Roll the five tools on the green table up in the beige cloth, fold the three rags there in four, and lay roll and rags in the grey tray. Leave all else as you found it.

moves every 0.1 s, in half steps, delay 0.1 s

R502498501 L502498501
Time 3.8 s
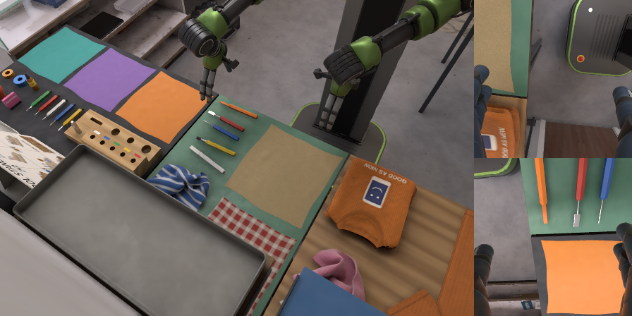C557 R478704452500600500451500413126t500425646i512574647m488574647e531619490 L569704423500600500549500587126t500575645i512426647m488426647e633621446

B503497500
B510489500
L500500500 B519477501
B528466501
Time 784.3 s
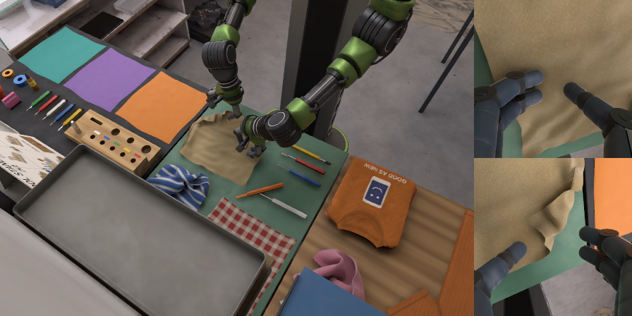C557 R482720436473594522427465559056t500463646i512536647m488535647e507643516 L501729404480597517426474562020t500520645i512482646m488483646e586643434

R516506499 L516504495
R514506498 L522504491i500497501m500496501
R515506496 L530502487
R514506498 L534502485i500495502m500495501
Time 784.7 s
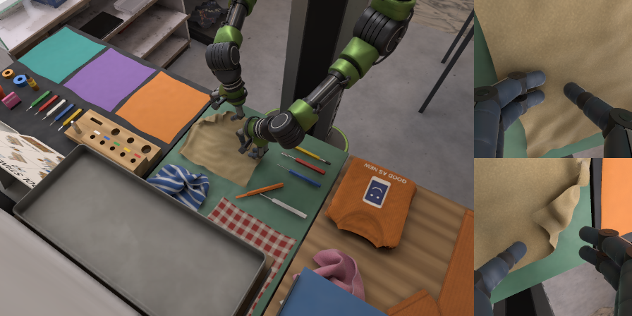C557 R484721436473594522427465559056t500463646i512536647m488535647e506643516 L504729402480597517426474562019t500520645i512484645m488484646e587644434

R511504498 L527502491m500494502
Li500495502
Li500494502m500494502
R500500500
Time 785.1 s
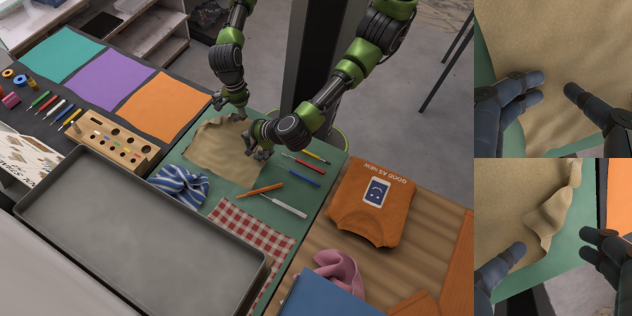C557 R485722436473594522427465559056t500463646i512536647m488535647e506643516 L507729401480597517426474562020t500520645i512483646m488483646e588644435

Li500494502m500494502
Li500493502
R502506501 Lm500493502
R503514502
R503518502 Li500493502m500493502
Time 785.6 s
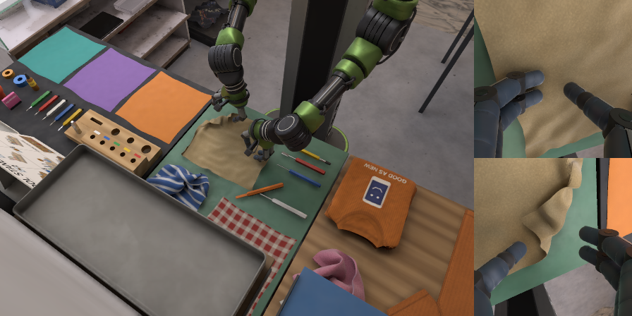C557 R485723436473594522427465559056t500463646i512536647m488535647e506643516 L507729401480597517426474562021t500520645i512482646m488482646e588644435

R504518501
R503512502 Lm500493502
R503508502 Li500493502
R499504504
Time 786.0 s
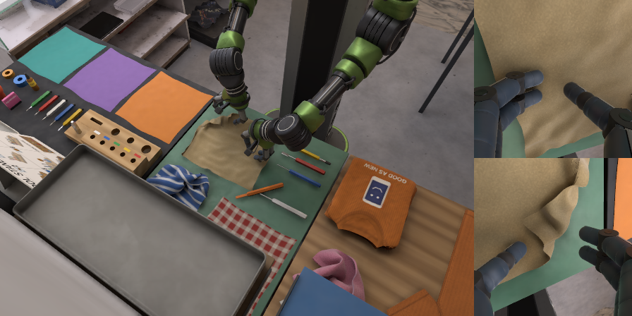C557 R486726436473594522427465559056t500463646i512536647m488535647e506643515 L507728401480597517426474562021t500520645i512481646m488481646e588644435

R497502508 L504506501i500493503
R492500511
R488500513
R484500515 L503506502
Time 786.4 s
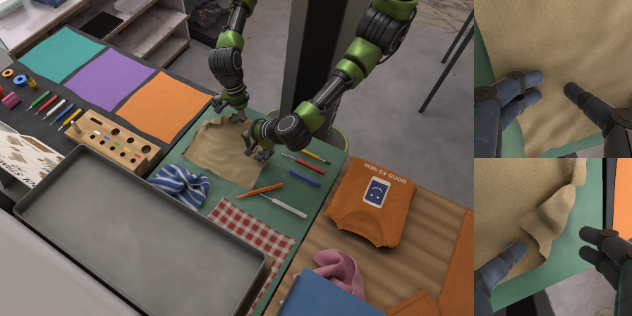C557 R484726437473594522427466559056t500463646i512536647m488535647e506643516 L507728401480597517426474562021t500520645i512482647m488481646e588644435

R481500518 Li500492502
R480498520
R480498520 Li500491502
R480496520 Lm500494502
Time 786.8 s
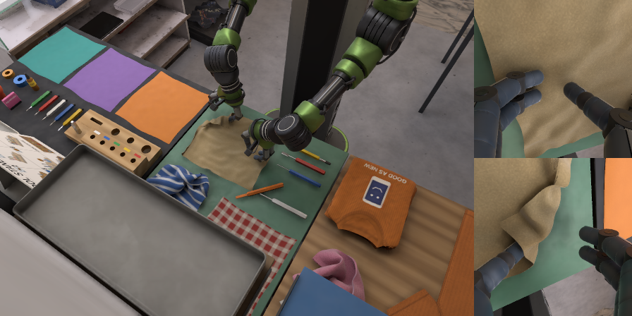C557 R481726440473594522427466559056t500463646i512536647m488535647e508643517 L507728401480597516426474562022t500520645i512482647m488481646e588644435

R480496520
R481494521
R481492521
R480492523
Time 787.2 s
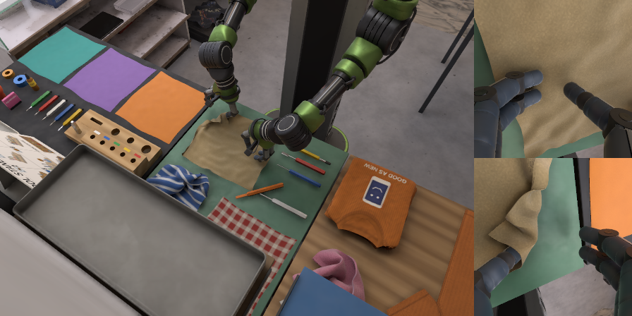C557 R477725444473594522427466559056t500463646i512536647m488535647e510642519 L507728401480597516426474562022t500520645i512481646m488481646e588644435

R480492523
R480496523
R482498524
R482500524
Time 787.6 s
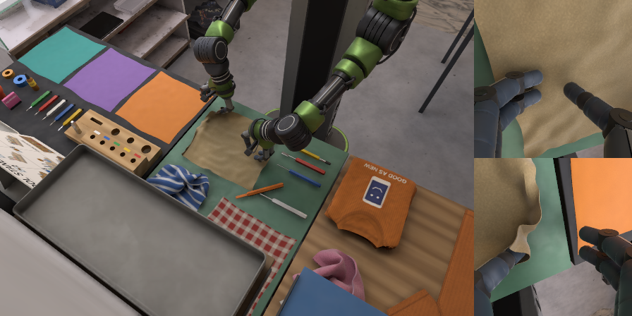C557 R474724448473594522427466559056t500463646i512536647m488535647e513642520 L507728401480597516426474562022t500520645i512481647m488481646e588644435

R482500524
R482502524
R482502527
R484504528 Lm500495503
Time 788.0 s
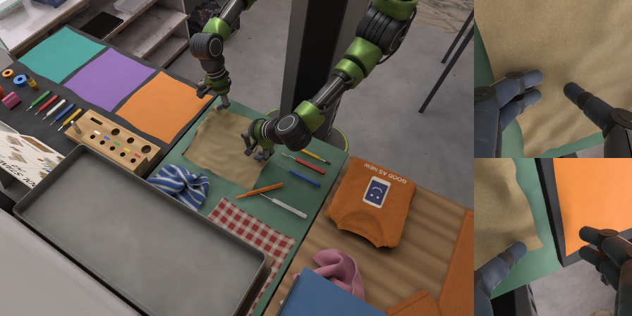C557 R470725452473594522427466559056t500463646i512536647m488535647e516641520 L507728401480597516426474562022t500520645i512481647m488481647e588644435

R485504526
R490504517
hold
hold
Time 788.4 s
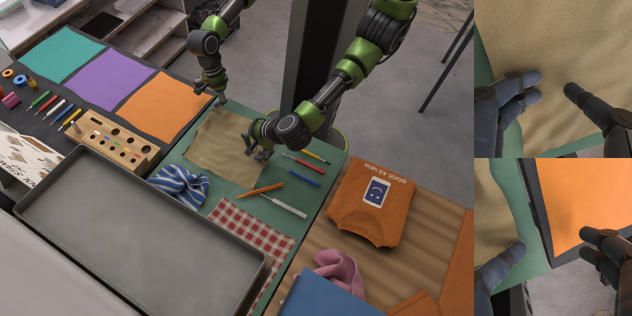C557 R468725456473594522427466559056t500463646i512536647m488535647e518641521 L507728401480597516426474562022t500520645i512480647m488481647e588644435

Lm500494501
Li500494502
R500498500t500504500i500496500m500496500 L503506502
R500486500t500505500i500495500m500495500 L503496502497504500500
R500474500t500505500i500495500m500495500 L503484500493508500500
R502466501t500505500i500495500m500495500 L504474498488512499500i500495502m500496501
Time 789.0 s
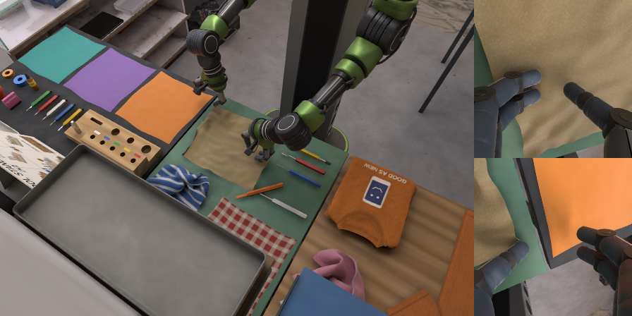C557 R468724455473594522427465559048t500467646i512532647m488532647e518641521 L507728401481597515427476563026t500520645i512476648m488477648e589644436

R500464503t500503499i500498499m500498499 L504470495487514498500i500501500m500501499
R499466502496494495500t500508498i500494499m500494499 L505472494487518498500i500505499m500504499
R496466499492488491500t500503500i500498500m500498500 L504476488488524496500i500506498m500504499
R489466494488482486500t500507498i500494499m500494499 L506480479488528493500m500503499
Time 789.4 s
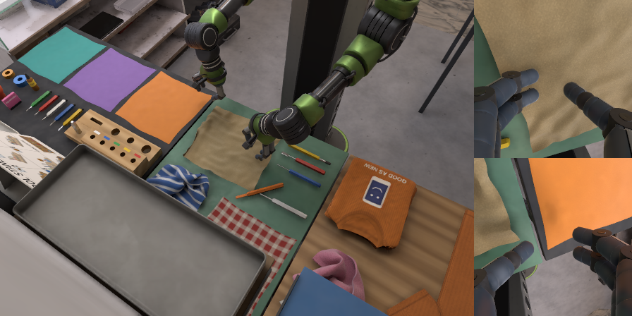C557 R468718455475595519424468557037t500473644i512527646m488527646e520640521 L508723399484598509433482572024t500520645i512479648m488479647e589644436

R483466492488480486500t500498501i500501501m500501501 L506482472489528492500
R474468488488480486500 L509482464489528492500
R469468484488480486500 L511482458488528493500
R465470481488480486500 L513484452488528493500
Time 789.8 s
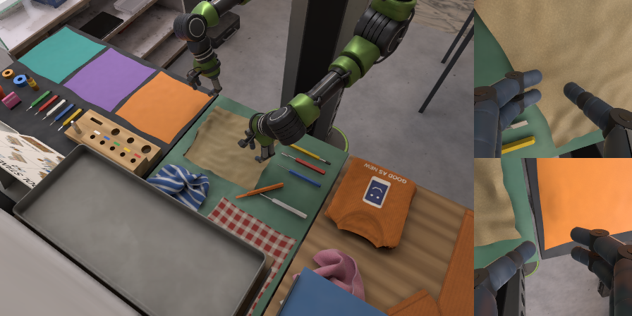C557 R464712453481598509416479550039t500472645i512527647m488527647e521641516 L509720393489599505446490584022t500520645i512480647m488481646e586643433

R460468477488480486500 L514486448488528493500
R457470475488482486500 L515488441489528492500
R452470471488482486500 L517490435489530492500
R447472467488480486500 L520492427487528490500
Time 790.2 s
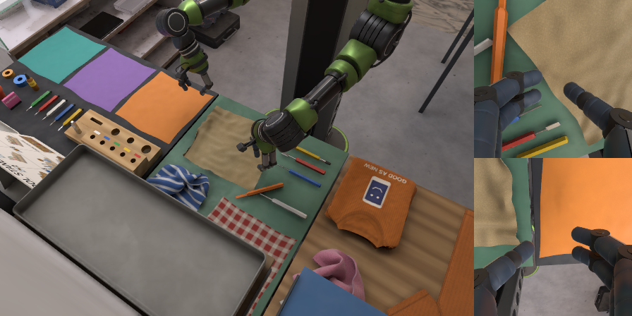C557 R457707449489599500409490541039t500471645i512528647m488528647e515643508 L512718383494600499461498592022t500520645i512480647m488481646e581642427

R446474469488480486500 L520496430489528492500
R461482478 L514496448492518494500
R480490490496494495500
hold
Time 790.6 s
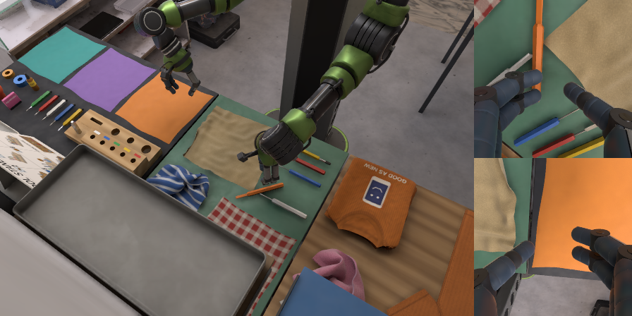C557 R449704444496600494406498533039t500471645i512528647m488528647e507645501 L514717373497600495473504596022t500520645i512480647m488481646e577639421

L503498502
hold
hold
hold
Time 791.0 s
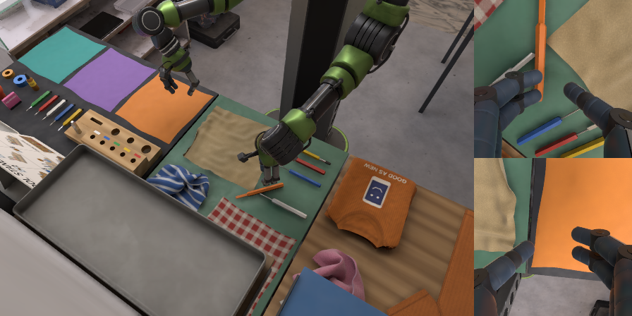C557 R449703444496600494406498533039t500471645i512528647m488528647e506645501 L515717373497600494473505596022t500520645i512480647m488481646e577639421

L500500500
L500500500
hold
hold
hold
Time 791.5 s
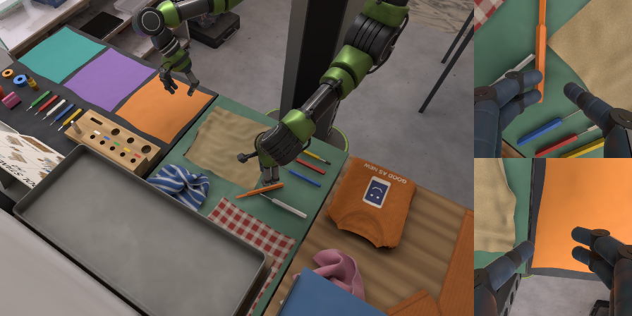C557 R449704444496600494406498533039t500471645i512528647m488528647e506645501 L514718373497600494473505596022t500520645i512480647m488481646e577639421

L513512492t500498499i500502499m500501499
L524522485t500494498i500505498m500504499
L529530482t500498499i500502499m500501499
L526530482t500494498i500505499m500504499
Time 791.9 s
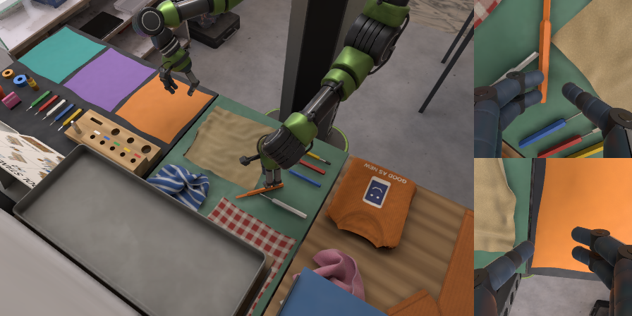C557 R449704444496600494406498533039t500471645i512528647m488528647e506645501 L516720372497600495473504596017t500517644i512483646m488482646e577639420

L520530487t500503501i500498501m500499501
L514530491500498500500i500498501
L508526496501498498500
L504524498504498498500
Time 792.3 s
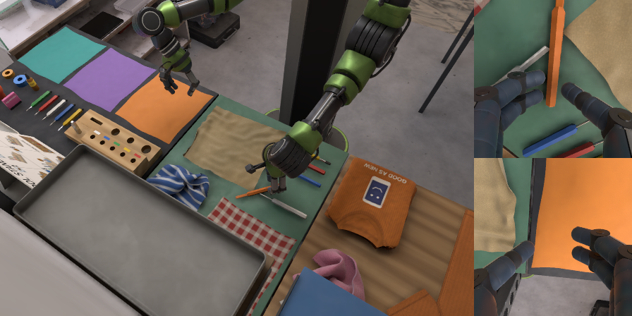C557 R449704444496600494406498533039t500471645i512528647m488528647e506645501 L520726369497600495472504596019t500519645i512482646m488482646e577638418

L503522500505500496500
L502522501505500496500
L500514500504500498500
hold
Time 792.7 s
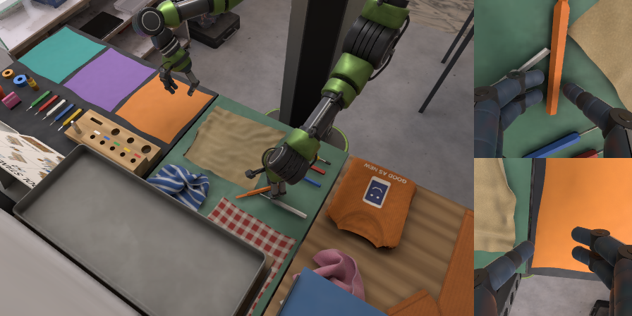C557 R449704444496600494406498533039t500471645i512528647m488528647e506645501 L520730369499600498472502596019t500519645i512482646m488482647e574636414

hold
Lt500501501
hold
Lt500498501i500504500m500504500
Lt500496500m500505500
Li500505500
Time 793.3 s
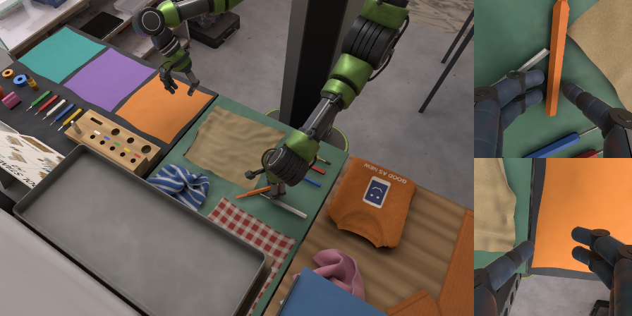C557 R449704444496600494406498533039t500471645i512528647m488528647e506645501 L520730369499600499472501596017t500518645i512483646m488483647e574636413

Lt500496500i500505500m500505500
Lt500496500i500505500m500505500
Lt500501500i500501500m500505500
Lt500497499i500502499m500502499
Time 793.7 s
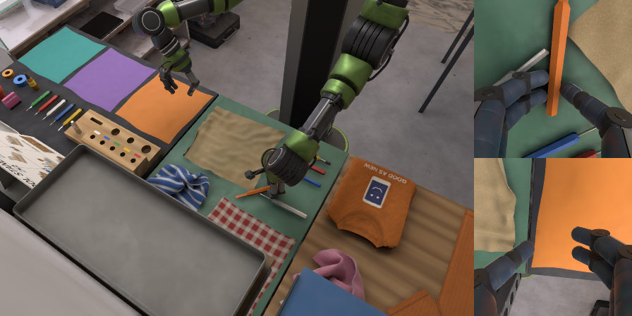C557 R449704444496600494406498533039t500471645i512528647m488528647e506645501 L519729369499600499472501596011t500516645i512488647m488488647e573636413

Lt500492497i500505498m500505498
Lt500487495i500509496m500507496
Lm500508496
Lt500488495i500510496m500509496
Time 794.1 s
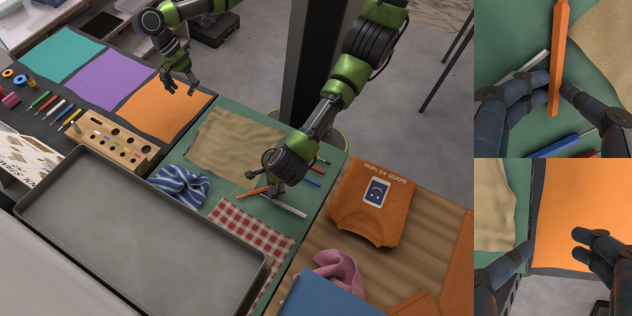C557 R449704444496600494406498533039t500471645i512528647m488528647e506645501 L519730369499600499472501596009t500514645i512488646m488488646e573636413

Lm500509497
hold
Lt500489496
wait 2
L503492502497502500500
L504480505493506502500
L502470507492508504500
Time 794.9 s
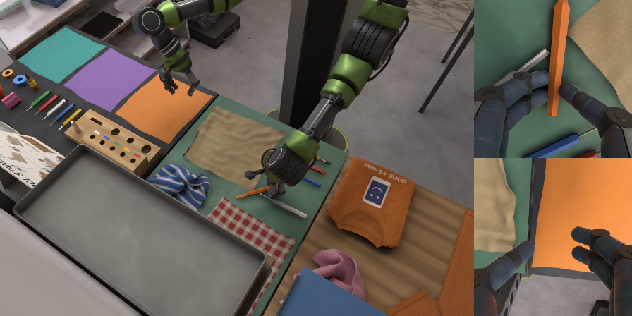C557 R449704444496600494406498533039t500471645i512528647m488528647e506645501 L520730369499600498472501596009t500514644i512488646m488488646e574636414

L503468510491508506500
L502472511492506504500
L500478513492508504500
L495482514493514502500
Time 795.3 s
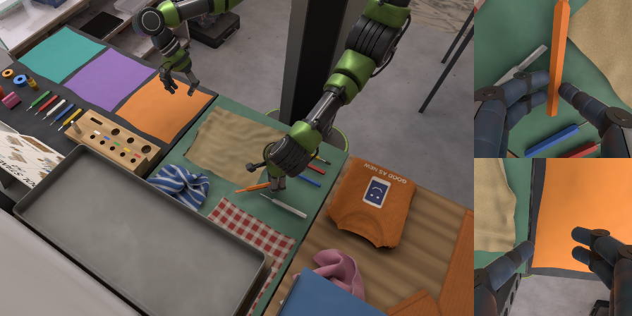C557 R449704444496600494406498533039t500471645i512528647m488528647e506645501 L520724370496600493477506597009t500514644i512488646m488488646e578640421

L490488517494524501500
L480490523494528498500
L471492531494530498500
L465492536494530498500
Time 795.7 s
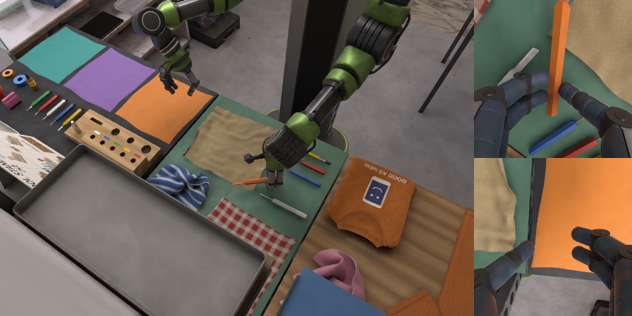C557 R449704444496600494406498533039t500471645i512528647m488528647e506645501 L518722373495599490488509599009t500514644i512488646m488488646e578640422

L460492543496532499500
L456494545496532499500
L455494546497532498500
L455496543497530498500
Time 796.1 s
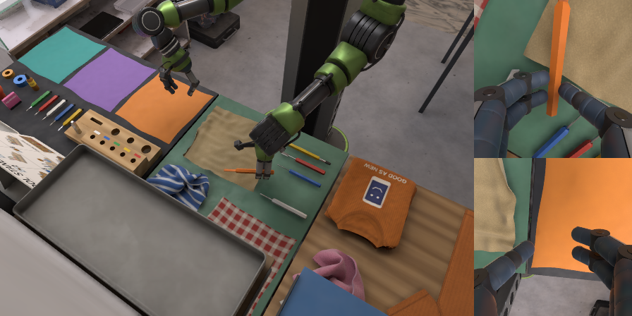C557 R449704444496600494406498533039t500471645i512528647m488528647e506645501 L510721380494599488509513599009t500514644i512488646m488488646e574639424

L456498542497530498500
L457500543500530497500
L456504545501530496500
L455508543504530495500
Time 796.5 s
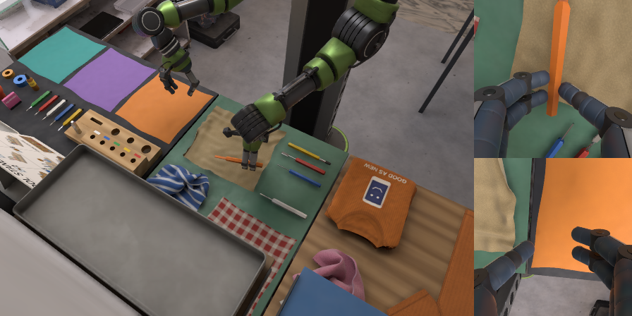C557 R449704444496600494406498533039t500471645i512528647m488528647e506645501 L502721388493599487527514595009t500514644i512488646m488488646e568638425

L457512543505528494500
L463514535506528495500
L472516527506526495500
L484516515505518496500
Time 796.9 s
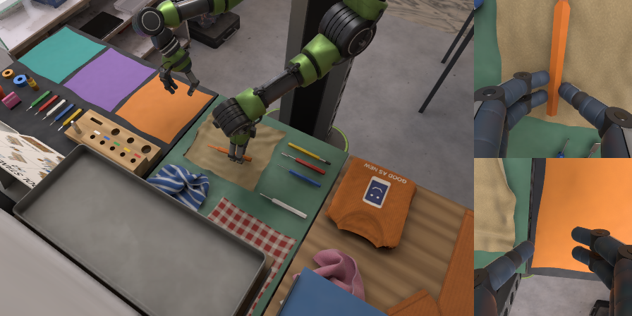C557 R449704444496600494406498533039t500471645i512528647m488528647e506645501 L495724394495599491543510590009t500514644i512488646m488488646e559633423

L494516508505510496500
L500516503505504496500
L502516501505500496500
L500518500504500498500
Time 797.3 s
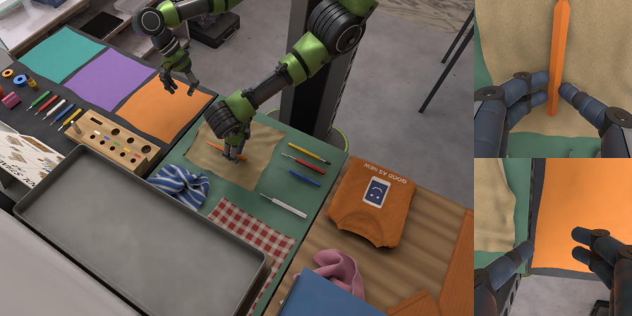C557 R449704444496600494406498533039t500471645i512528647m488528647e506645501 L493727396497600494549506587009t500514644i512488646m488488646e552629420

L502516501504500498500
L502512501
L503504500503500500500
hold
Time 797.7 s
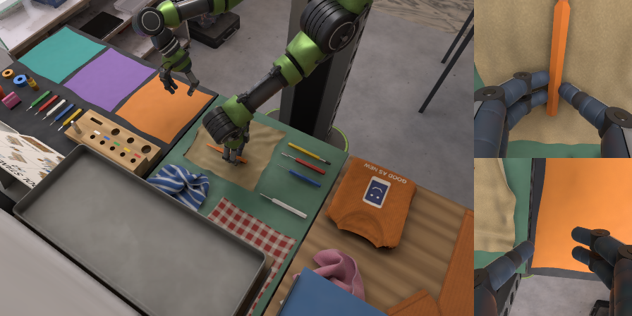C557 R449704444496600494406498533039t500471645i512528647m488528647e506645501 L493730396499600497549504587008t500514644i512488646m488488646e548625417

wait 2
Li500509497
Lt500493497i500505497m500505497
Lt500500499i500499499m500498499
Lt500505501i500494500m500494500
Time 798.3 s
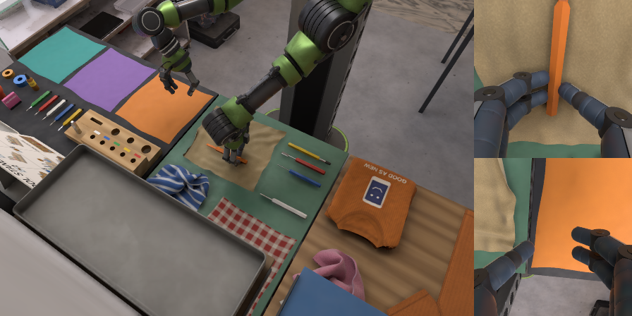C557 R449704444496600494406498533039t500471645i512528647m488528647e506645501 L493730396499600497549503587009t500514644i512488646m488488646e548625417

Lt500506502i500494501m500494501
Lt500506502i500494501m500494501
Lt500506502i500497501m500497501
Li500499500m500499500
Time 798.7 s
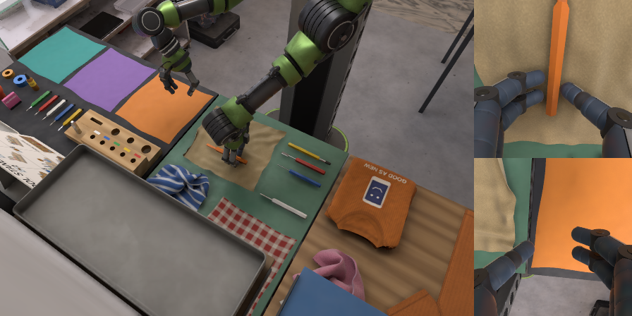C557 R449704444496600494406498533039t500471645i512528647m488528647e506645501 L493729396499600497549503587019t500518645i512482647m488482647e548625417

Lt500505501
hold
Lt500504501
hold
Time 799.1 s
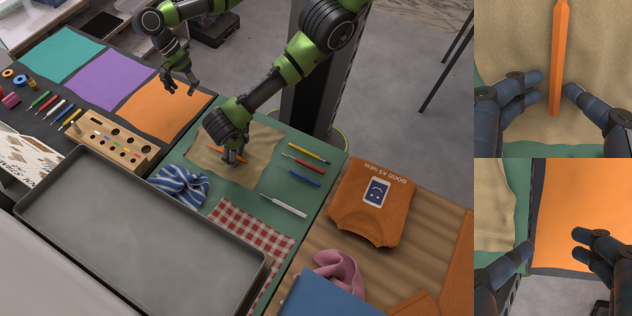C557 R449704444496600494406498533039t500471645i512528647m488528647e506645501 L493729396499600497549503587021t500520645i512481647m488481647e548625417

hold
L503488502493500502500
L505474504489500504500
L505464504487500508500t500501500
R504498501 L510462503488500509500t500498500
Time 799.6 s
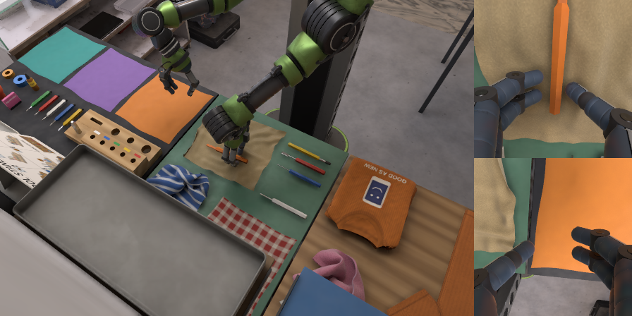C557 R449704444496600494406498533039t500471645i512528647m488528647e506645501 L493727396497600494549507587024t500523646i512481647m488481647e555631421

L526466495490500507500t500497499
L547472488491500506500
L575474477489502504500
L599478472492502504500
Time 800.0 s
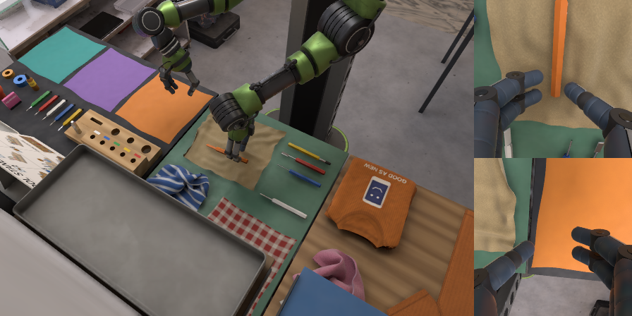C557 R449704444496600494406498533039t500471645i512528647m488528647e506645501 L498721395493599487549514586021t500520645i512481647m488481647e567638427

L613482467492502504500
L614488466492502504500
L605494467
L593498470
